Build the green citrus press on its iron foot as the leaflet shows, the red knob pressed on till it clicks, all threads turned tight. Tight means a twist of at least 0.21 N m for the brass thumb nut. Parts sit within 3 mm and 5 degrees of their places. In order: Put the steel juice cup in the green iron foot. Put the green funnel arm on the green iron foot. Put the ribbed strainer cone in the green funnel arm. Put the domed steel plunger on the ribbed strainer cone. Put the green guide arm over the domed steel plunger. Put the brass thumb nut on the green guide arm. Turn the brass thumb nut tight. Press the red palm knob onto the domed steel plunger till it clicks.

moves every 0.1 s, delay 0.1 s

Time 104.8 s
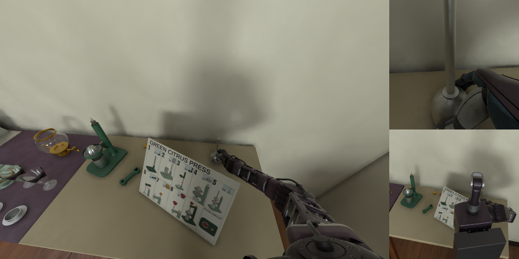C543 R535673373445577532551500586057t513505605i520573605m505574605r492534554l482533549e576609286 E486543

Rt503542488i498476496m500477495l501501498
Rr500500498
Rr500500498l500500498
R500499499
Ri498477497r500500498l500500498
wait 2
Rr500501498l500501499
hold
R500497499
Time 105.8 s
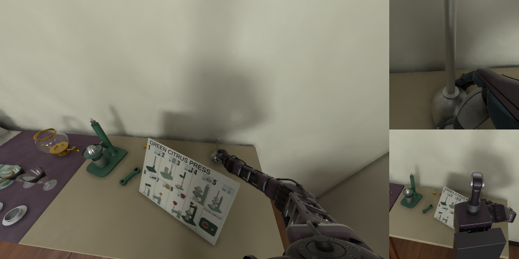C543 R535673373445577532551500586056t513505604i520573605m506574605r492534549l482534544e576609286 E486543

R500495499
R499490499t504543489r499501499l500501499
R499483499
R501470498
R504457495e528475502
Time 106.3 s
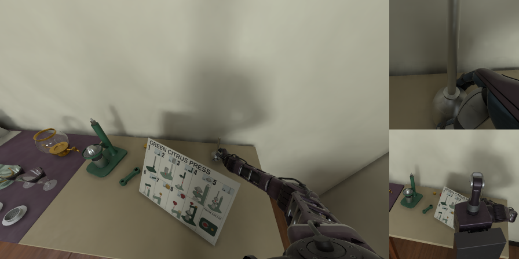C543 R535669373445577533551500586056t512505604i520573605m506574605r491535547l482535543e578607286 E486543

R508446490e535467500
R511441485e537463496
R513439482
R514439481
R514439481t506543488m499478495r500501500
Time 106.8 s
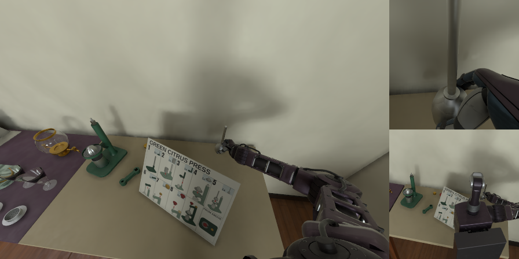C543 R540643368446577533551499586056t512505604i520573605m506574605r491535547l482535543e594591285 E486543

R515439481
R515439481
R516439480
R516440480
R516441480
